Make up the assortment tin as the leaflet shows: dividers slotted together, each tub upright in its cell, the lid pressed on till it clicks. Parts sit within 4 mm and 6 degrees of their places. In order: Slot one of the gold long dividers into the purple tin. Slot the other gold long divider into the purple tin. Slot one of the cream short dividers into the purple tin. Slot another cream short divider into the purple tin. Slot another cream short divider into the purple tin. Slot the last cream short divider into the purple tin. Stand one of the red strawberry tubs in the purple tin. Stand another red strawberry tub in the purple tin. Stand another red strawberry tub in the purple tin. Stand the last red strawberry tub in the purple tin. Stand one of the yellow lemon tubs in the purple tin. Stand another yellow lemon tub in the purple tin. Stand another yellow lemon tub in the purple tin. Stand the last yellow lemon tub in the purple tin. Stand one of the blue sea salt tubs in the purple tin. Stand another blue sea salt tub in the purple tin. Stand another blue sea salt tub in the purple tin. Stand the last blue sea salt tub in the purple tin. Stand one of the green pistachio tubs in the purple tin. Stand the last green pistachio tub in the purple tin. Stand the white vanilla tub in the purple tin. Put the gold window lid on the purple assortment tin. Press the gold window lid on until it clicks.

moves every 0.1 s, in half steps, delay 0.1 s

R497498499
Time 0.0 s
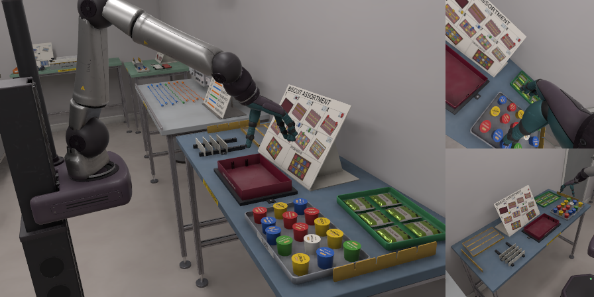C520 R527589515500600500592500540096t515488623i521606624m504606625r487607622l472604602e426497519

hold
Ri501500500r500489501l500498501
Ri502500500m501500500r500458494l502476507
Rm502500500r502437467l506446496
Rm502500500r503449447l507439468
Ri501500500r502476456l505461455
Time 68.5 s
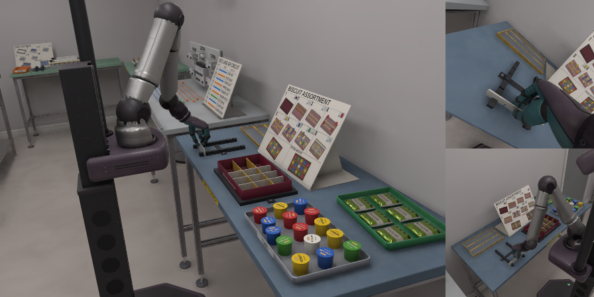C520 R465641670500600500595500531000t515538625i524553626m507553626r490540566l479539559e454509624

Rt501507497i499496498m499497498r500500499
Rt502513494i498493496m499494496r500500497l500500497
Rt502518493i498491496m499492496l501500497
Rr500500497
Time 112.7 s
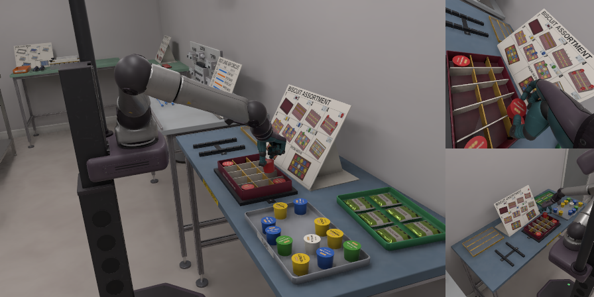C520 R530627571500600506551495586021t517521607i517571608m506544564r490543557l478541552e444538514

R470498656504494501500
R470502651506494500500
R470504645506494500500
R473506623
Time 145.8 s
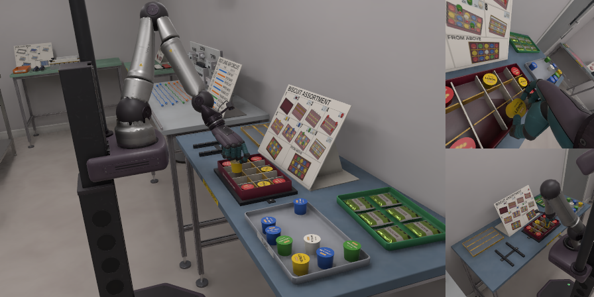C520 R504630579503600502572499430021t517521607i517571608m506544565r490542558l478541552e441509630

R497544499
R499548498
R497546499
R499538498
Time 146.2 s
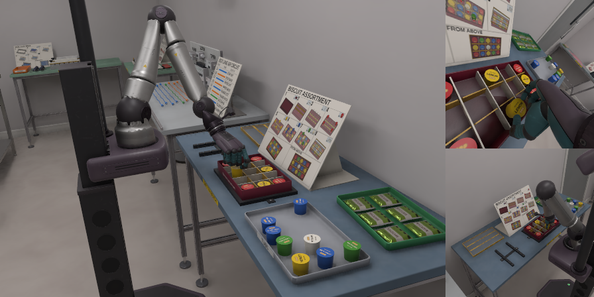C520 R504637579503600500572498430021t517521607i517571608m506544565r490542558l478541552e450513632

R497528499
R499516496
hold
hold
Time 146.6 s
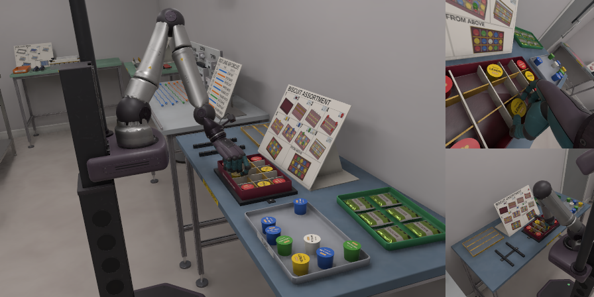C520 R504641579503600500572498430021t517521607i517571608m506544565r490542558l478541552e454514632

R497502499
hold
hold
Rt499502499i500497499
Rt500499500i500499500
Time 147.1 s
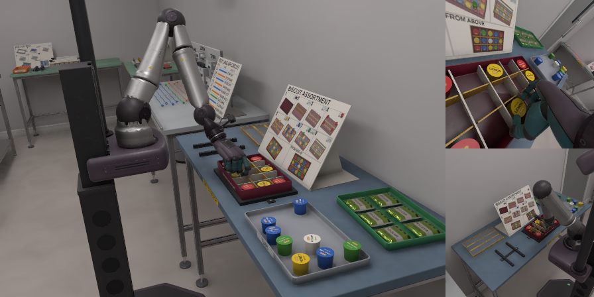C520 R504641579503600501572499430021t517521607i517571608m506544565r490542558l478541552e454514631

Rt500498500i500502500
Rt499495500i500505500
hold
hold
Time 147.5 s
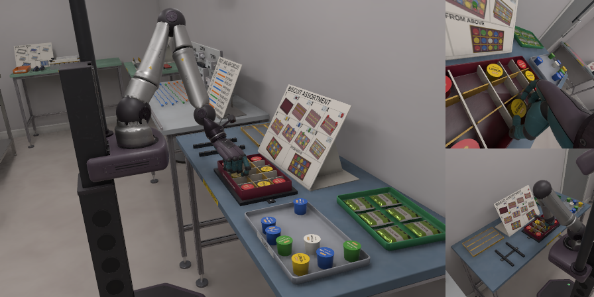C520 R504641579503600501572499430026t517518607i517575608m506544565r490542558l478541552e454514631

hold
Rt500498500
R497492499
R497476499
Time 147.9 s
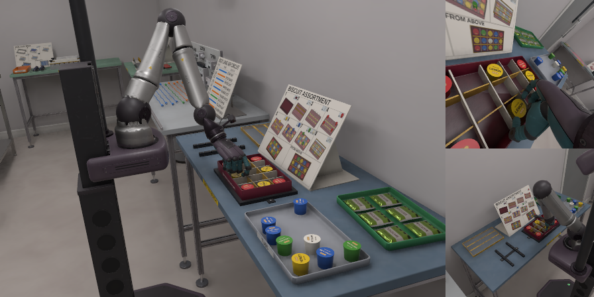C520 R504641579503600501572499430028t517516607i517576608m506544565r490542558l478541552e454514631

R503458482500498500500
R513444449500496500500t500501500m500500503r500500502l500500502
R521448417500494500500t500502500m500500506r500500504l500500503
R528462389500492500500i499500499m500500506r500499503l500499503e532456382
